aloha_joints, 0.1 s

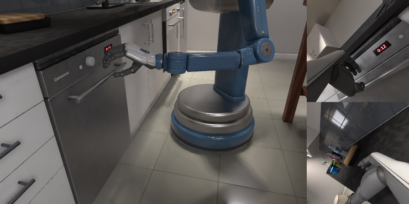R joints 54 51 -57 131 -147 46 -37, 681 -4 1056, 21 97 -14, 91 -24 -35, 136, tips 21 -15 175, 30 148 177, 6 149 178, -18 150 173, -40 147 146. L joints -6 23 9 101 109 -28 -83, 735 357 737, 77 -33 -54, -49 23 -84, 38, tips 22 -37 177, 30 -96 178, 6 -96 178, -18 -96 173, -39 -99 155. Torso joints 278. Camera 838 1301 1049, -25 -85 -46, -95 30 -5
[-0.105, 0.399, 0.158, 1.758, 1.897, -0.484, -1.456, 0.28, 0.022, -0.037, 0.177, 0.030, -0.096, 0.178, 0.006, -0.096, 0.178, -0.018, -0.096, 0.173, -0.039, -0.099, 0.155, 0.938, 0.882, -0.998, 2.279, -2.558, 0.795, -0.637, 1.00, 0.021, -0.015, 0.175, 0.030, 0.148, 0.177, 0.006, 0.149, 0.178, -0.018, 0.150, 0.173, -0.040, 0.147, 0.146, 0.278]

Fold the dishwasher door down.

[-0.142, 0.511, 0.056, 1.827, 1.848, -0.481, -1.317, 0.28, 0.022, -0.037, 0.177, 0.029, -0.097, 0.178, 0.006, -0.095, 0.178, -0.018, -0.096, 0.173, -0.039, -0.099, 0.155, 0.937, 0.882, -0.998, 2.279, -2.559, 0.795, -0.637, 1.00, 0.021, -0.015, 0.175, 0.030, 0.148, 0.177, 0.006, 0.149, 0.178, -0.018, 0.150, 0.173, -0.040, 0.147, 0.146, 0.279]
